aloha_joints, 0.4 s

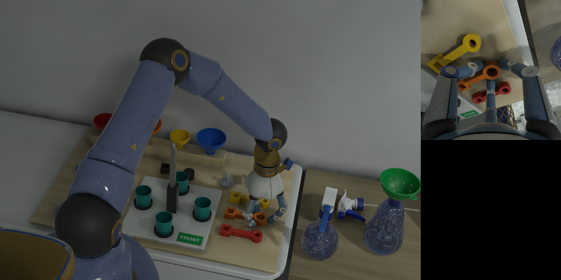R joints 4 58 -38 96 48 43 84, 480 -256 27, 0 -1 -100, -86 -51 1, 36, tips 0 -25 147, 22 13 147, -23 13 147. Torso joints 589. Base. Camera -650 -339 1140, 77 15 -62, 23 -97 5
[0.077, 1.011, -0.657, 1.676, 0.837, 0.758, 1.468, 0.25, 0.000, -0.025, 0.147, 0.022, 0.013, 0.147, -0.023, 0.013, 0.147, 0.589, 0.000, 0.000, 0.000]

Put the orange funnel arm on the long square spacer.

[0.077, 1.011, -0.657, 1.676, 0.837, 0.758, 1.468, 0.09, 0.000, -0.006, 0.138, -0.002, -0.001, 0.134, 0.001, 0.000, 0.135, 0.589, 0.000, 0.000, 0.000]
